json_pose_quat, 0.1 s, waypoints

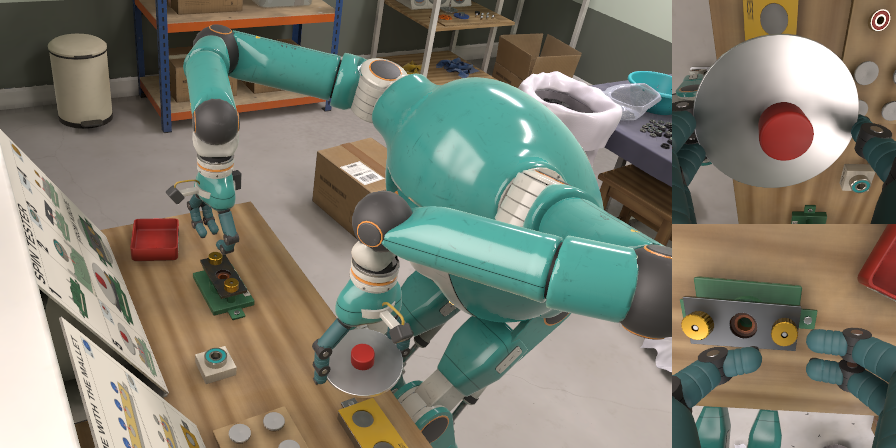R 487 -110 84, 1 -1 -100, 15 -99 1, 30, tips 0 -24 129, 12 23 131, -12 23 131. L 414 274 127, 0 0 -100, 100 0 0, 93, tips 0 58 146, 12 -54 147, -12 -51 147. Base. Camera 804 803 797, -43 -70 -56, -88 46 10
{"right": {"position": [0.487, -0.110, 0.084], "rotation": [0.003, 0.997, 0.074, 0.004], "gripper": 0.030, "thumb": [0.000, -0.024, 0.129], "index": [0.012, 0.023, 0.131], "middle": [-0.012, 0.023, 0.131]}, "left": {"position": [0.414, 0.274, 0.127], "rotation": [0.001, -0.708, -0.706, -0.002], "gripper": 0.093, "thumb": [0.000, 0.058, 0.146], "index": [0.012, -0.054, 0.147], "middle": [-0.012, -0.051, 0.147]}, "base": [0.000, 0.000, 0.000]}

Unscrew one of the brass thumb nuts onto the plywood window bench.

{"right": {"position": [0.485, -0.109, 0.048], "rotation": [0.000, 1.000, 0.002, 0.006]}, "left": {"position": [0.414, 0.273, 0.129], "rotation": [0.001, -0.711, -0.703, -0.002], "gripper": 0.079, "thumb": [0.000, 0.040, 0.147], "index": [0.012, -0.041, 0.148], "middle": [-0.012, -0.043, 0.148]}, "base": [0.000, 0.000, -0.001]}
